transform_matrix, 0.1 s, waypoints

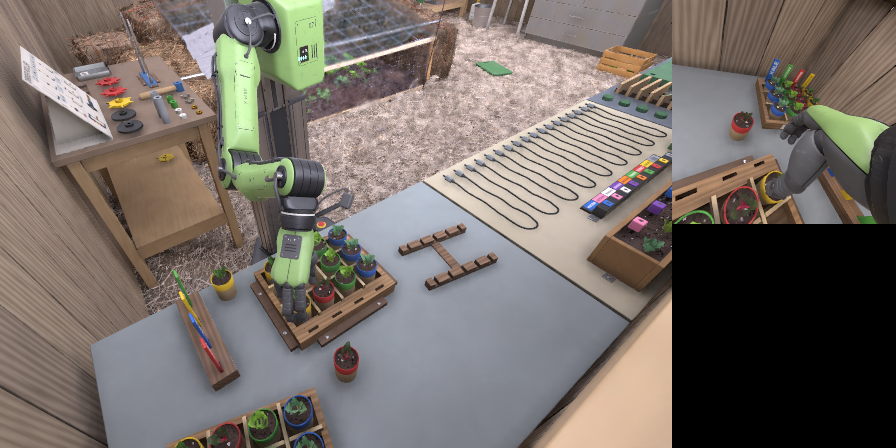R 588 -438 944, 5 2 -100, 52 -85 1, 68, tips 15 5 124, 24 88 126, 7 88 125, -10 40 65. Base. Camera 892 -649 1485, -52 50 -69, 71 71 -2
matrix: 0.853 0.520 0.053 0.588 0.519 -0.854 0.023 -0.438 0.058 0.008 -0.998 0.944; gripper: 0.068; thumb: 0.015 0.005 0.124; index: 0.024 0.088 0.126; middle: 0.007 0.088 0.125; ring: -0.010 0.040 0.065
base: 0.000 0.000 0.000

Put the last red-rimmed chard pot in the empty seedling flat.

matrix: 0.830 0.528 0.183 0.689 0.516 -0.849 0.112 -0.448 0.215 0.001 -0.977 0.930; thumb: 0.015 0.006 0.124; ring: -0.010 0.040 0.066
base: 0.000 0.000 -0.001
